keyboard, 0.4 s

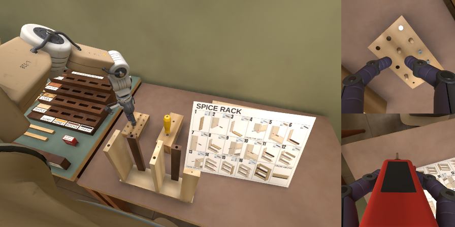R 385 324 54, 0 100 0, -86 0 52, 34, tips 0 -27 145, 0 24 146. L -188 605 495, 0 100 0, -57 0 82, 18, tips 0 17 146, 0 -17 147. Base. Camera 696, 0 74 67, 100 0 0

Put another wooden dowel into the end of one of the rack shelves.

R> s1 x15 L> f13 w1
